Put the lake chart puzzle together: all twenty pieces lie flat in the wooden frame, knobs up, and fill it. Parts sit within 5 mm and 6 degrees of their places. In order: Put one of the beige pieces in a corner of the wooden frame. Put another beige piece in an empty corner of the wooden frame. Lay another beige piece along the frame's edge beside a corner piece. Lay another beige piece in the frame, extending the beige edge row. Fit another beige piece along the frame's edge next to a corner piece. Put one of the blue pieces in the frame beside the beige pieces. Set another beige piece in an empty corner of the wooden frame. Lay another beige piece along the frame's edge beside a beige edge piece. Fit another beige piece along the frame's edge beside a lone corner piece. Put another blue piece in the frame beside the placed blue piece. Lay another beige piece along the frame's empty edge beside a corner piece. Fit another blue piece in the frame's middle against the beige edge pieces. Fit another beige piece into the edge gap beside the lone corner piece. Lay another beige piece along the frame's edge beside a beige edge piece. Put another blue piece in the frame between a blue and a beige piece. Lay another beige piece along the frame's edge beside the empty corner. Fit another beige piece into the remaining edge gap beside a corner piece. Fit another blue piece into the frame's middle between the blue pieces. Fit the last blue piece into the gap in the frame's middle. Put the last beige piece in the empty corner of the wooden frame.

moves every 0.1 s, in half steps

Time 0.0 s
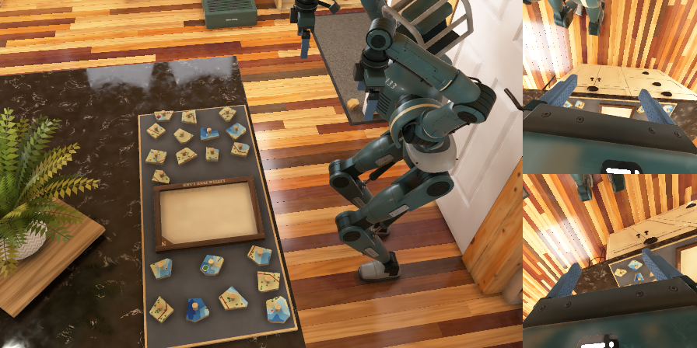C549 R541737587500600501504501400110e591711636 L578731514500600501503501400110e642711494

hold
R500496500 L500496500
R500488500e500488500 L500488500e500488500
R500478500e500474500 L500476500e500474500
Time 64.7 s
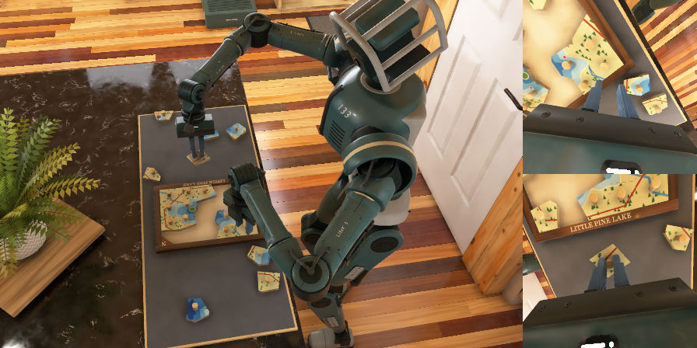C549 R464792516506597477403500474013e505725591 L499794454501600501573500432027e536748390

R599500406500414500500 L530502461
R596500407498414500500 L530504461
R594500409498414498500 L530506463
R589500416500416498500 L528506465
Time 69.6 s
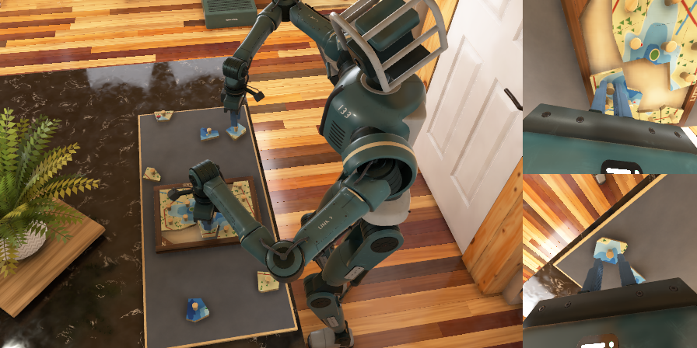C549 R489795562499600500478500403027e528723625 L473799461500600501517499599013e523755405

R500514500 L500504500
R498528500498500500500 L500508500502500500500
R498534500 L500514500
R500530500 L500516500
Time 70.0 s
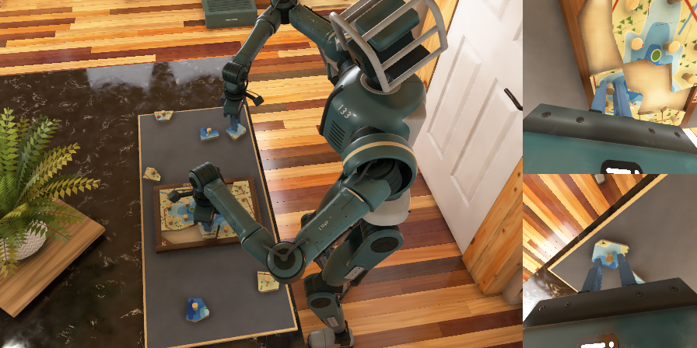C549 R488800562500600499478499403027e527726624 L473801461500600502517498599013e523756404

R500524500 L506514499
R500520500 L511508498
R500514500 L507506497
R500508500500500500473 L502506498500500500514
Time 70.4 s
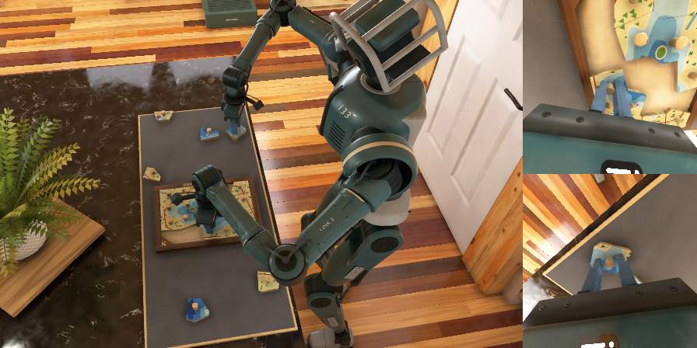C549 R488804562499600499478499403027e527728624 L475803460500600502517498599013e524757403

hold
hold
hold
hold
hold
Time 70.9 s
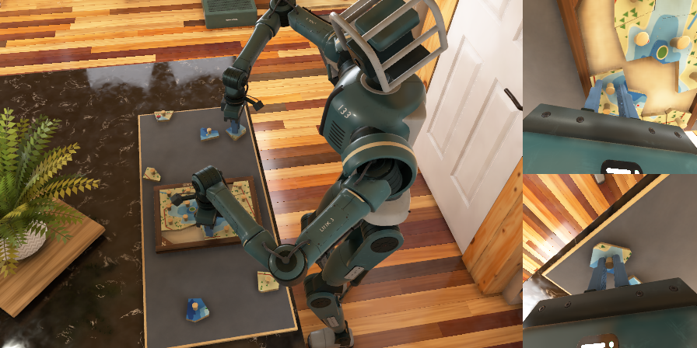C549 R488804562499600499478499403013e527728624 L475804460500600502517498599027e524757403

R500494500 L500496502
R500472500 L500478502
R501450496 L502460498
R499446484500494500500 L510458490500502500500
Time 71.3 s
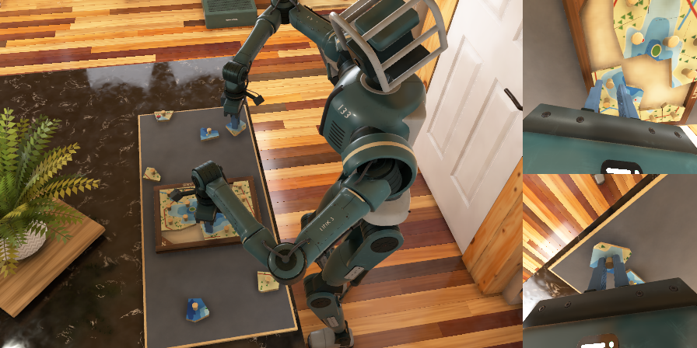C549 R489797561499600499478499402013e527726625 L475798460500600502517498598027e524756403

R497456467500486498500 L518466481
R495472436500476498500 L531478468
R494484409500466500500e442484435 L542490455
R495494383500460502500e431484410 L552498447500502500500
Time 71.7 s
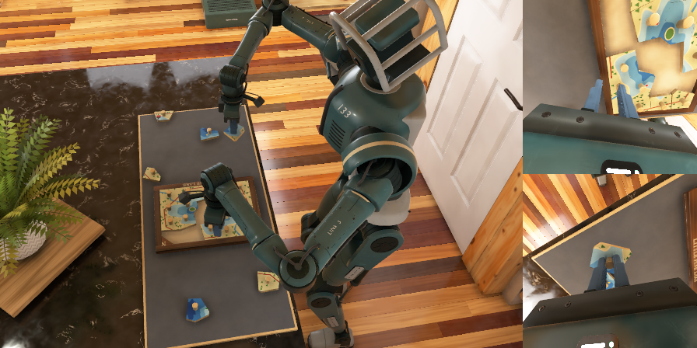C549 R488792545500600499499499400013e519722616 L483794452500600502518498598027e529753397

R492498368500458502500 L556500444
R493500364500458500500 L557500442500504498500
R492500362500458500500 L557500440
R492500360500456502500 L559502441
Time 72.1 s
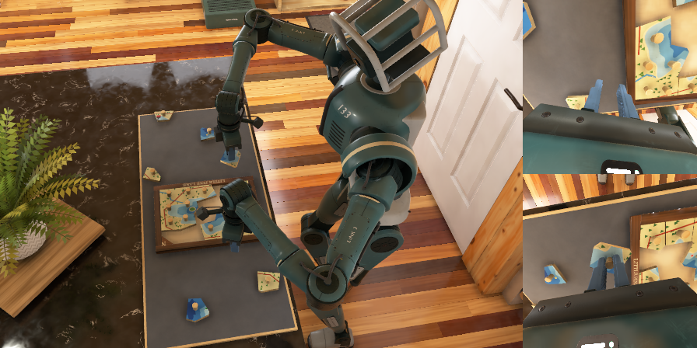C549 R486792515500600500530500405013e505722591 L495794440500600502520498598027e544749385

R494500362498456502500 L559502443498502500500
R493500374498458500500 L559502443
R494502391498462500500 L557504442500502500500
R495506415500468502500 L554506448
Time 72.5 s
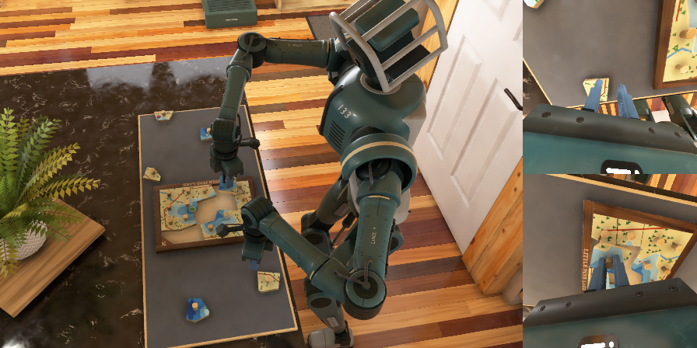C549 R486792489501600500557499418013e501725565 L508795427499600501522499598027e562741377

R496514442500476502500 L546506452500502498500
R494528468498486502500 L536504464
R497536487 L525504477500502500500
R498526498500498500500 L513502488
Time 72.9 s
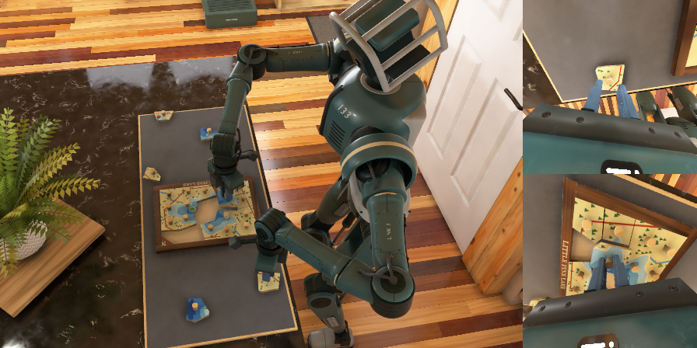C549 R485798483500600499564499424013e501729556 L515796420500600501523499597027e574733374

hold
hold
hold
R498504500 L500514500
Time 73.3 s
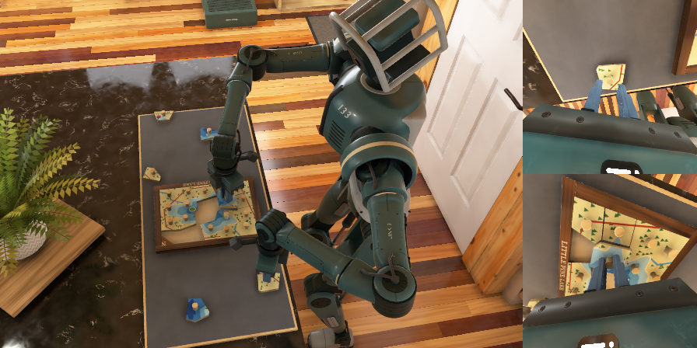C549 R485798483500600499565500424013e501730556 L515796420500600501523499597027e575732374

R498510500500502500500 L500528500
R498516500 L500534500
R500516500e500500498 L500530500
R502512498 L500526500
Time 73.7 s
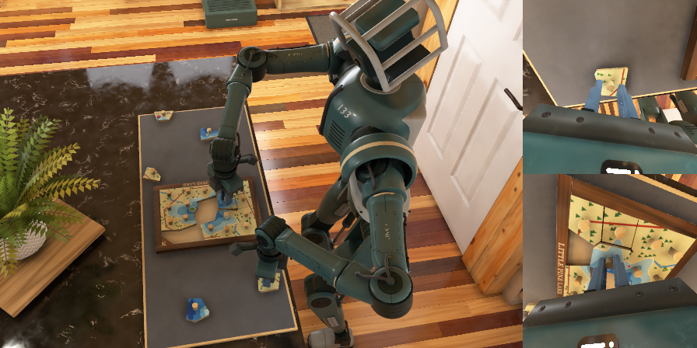C549 R485802483500600500564500423013e502731555 L515803420500600501523499597027e574734374

R505508497 L502520500
R504506499 L500512500
R502504500500500500514 L500508500500500500473
hold
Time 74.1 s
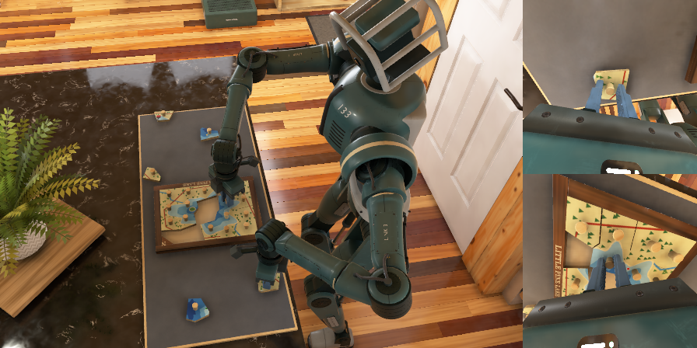C549 R486803483500600500564500423020e502731555 L515805420500600501523499597020e573734374

R500502500
hold
R500498500 L500494500
R500480500 L500472500
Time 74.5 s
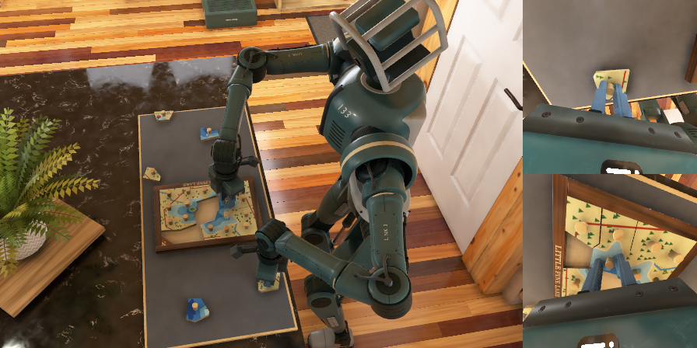C549 R486802483500600500564500423027e502731555 L515804420500600501523499597013e573734374

R498462502 L498452500500502500500
R489458516502508502500 L493448505500516500500
R479466534502516502500 L483456513498534498500
R464478558502524502500 L469472524498556498500
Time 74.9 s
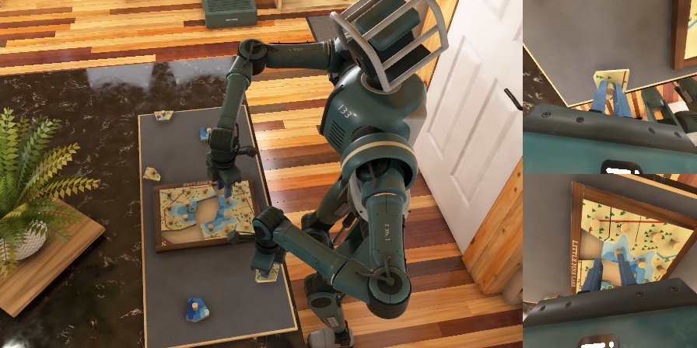C549 R483794488499600500558501418027e501726559 L512794422500600501540499592013e572734375

R451488578502530502500 L455486532500576500500
R442496594501534504500 L443494539500588500500
R438498604501536504500 L435498546500596500500e415542527
R435500607501536504500 L431500549500600500500
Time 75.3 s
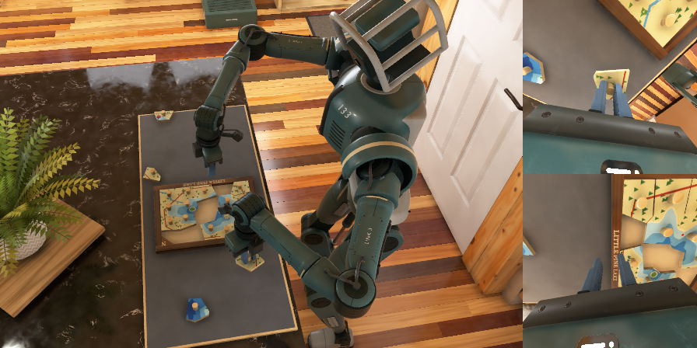C549 R470793508496600502535503406027e501725574 L500793431501600501589499546013e557743379

R435502607501536504500 L431500549500600502500
R436500605499536504500 L431500547500600502500
R436500605499536504500 L431500547500600500500
R435500607501536504500 L433500548500600500500
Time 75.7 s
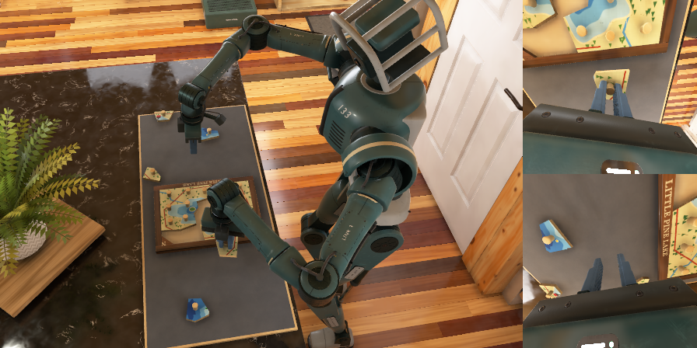C549 R455793531494600503508503400027e504725587 L485793441501600501596500473013e539749388

R433502607501536506500 L433500550500600500500
R436502605501534506500 L431498547500600502500
R435502607499534506500e506500522 L433500548500600502500
R433502607499536506500e503504513 L438500544502596500500
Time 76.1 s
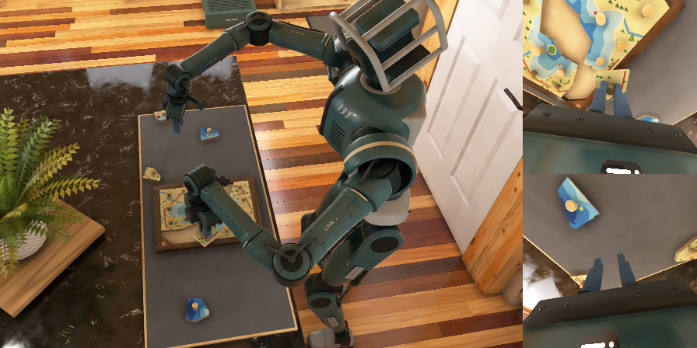C549 R442794552491600504485503401027e506726595 L472793450500600500560500420013e526750399

R434502605499536506500 L445500540502592500500
R442506596499534506500 L457506530500576500500
R448504585499530506500 L471514521500558500500
R459502563501524506500 L485526511500534500500
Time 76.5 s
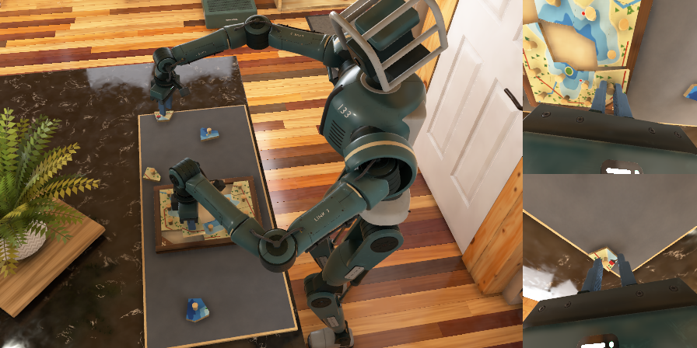C549 R428795575489599505458500409027e506729594 L462795458501600501504501400013e518749408

R471502541501518504500 L495534505502514502500
R486502520 L498526500
L498508498500500500500
R500500500 L500500500
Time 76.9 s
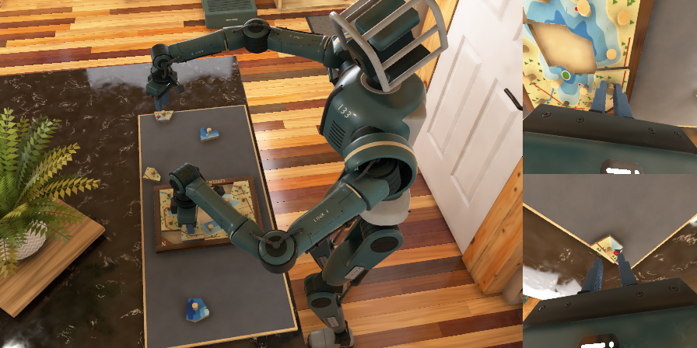C549 R425795578488599506453500412027e505731592 L461799458500600501501501400013e518750408

hold
R498502500
R498512500 L500504500
R498526500500500502500 L500510500
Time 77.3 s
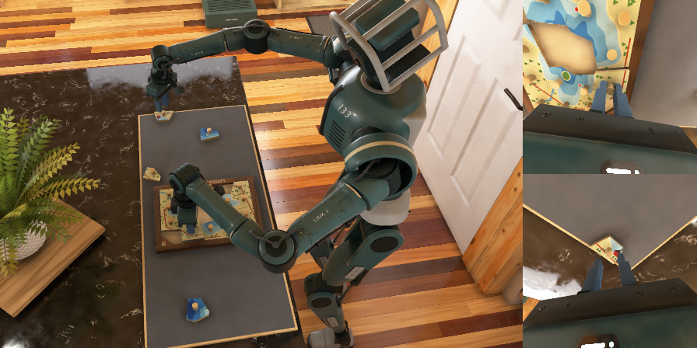C549 R425797579487599506453500412027e505732591 L461800458500600501501501400013e518751408

R500532500 L500514502
R502532500 L500516502
R500526500 L500514498
R500520500 L501510496
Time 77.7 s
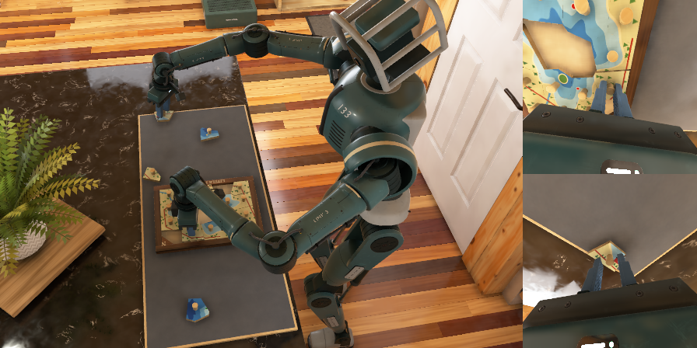C549 R425803579487599506453499412027e505735591 L461803458500600501501501400013e518752409

R500512500 L501506496
R500506500500500500473 L500504498500500500514
R500504500
hold
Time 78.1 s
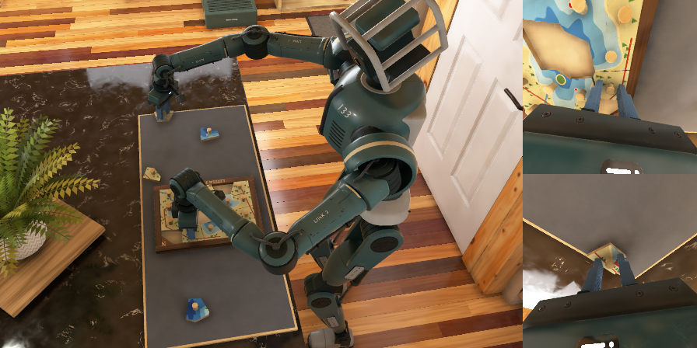C549 R425805579487599506453499412027e505736591 L462804458500600501501501400027e519752408

hold
hold
hold
hold
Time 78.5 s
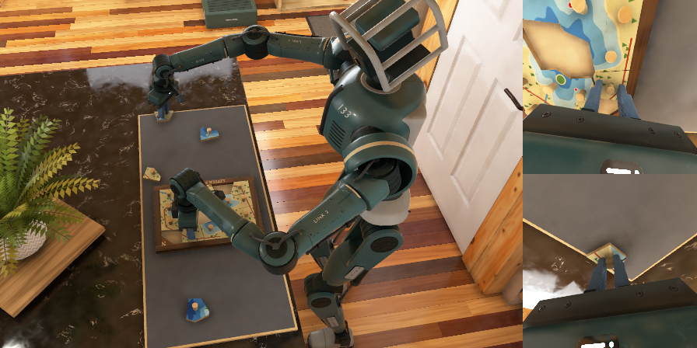C549 R425805579487599506453499412013e505736591 L462804458500600501501501400027e519752408

hold
R500496500 L500496500
R500472500 L500480500
R500448498 L500462498500498500500
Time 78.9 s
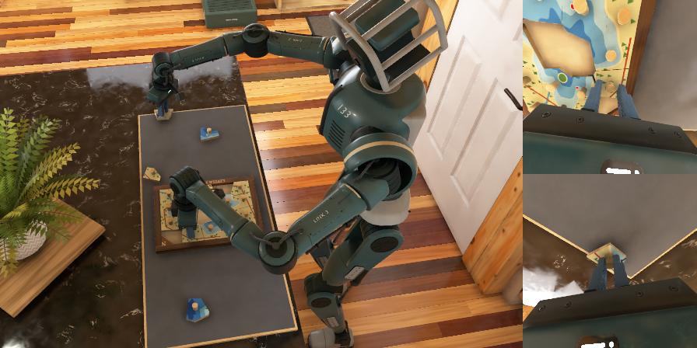C549 R425801579487599506453499412013e505735591 L461801458500600501502501400027e518751408

R509444487 L502458490500490500500
R518456473 L504466480500478500500
R532472451 L505478466500468500500
R547484430498498498500 L505488454500460500500
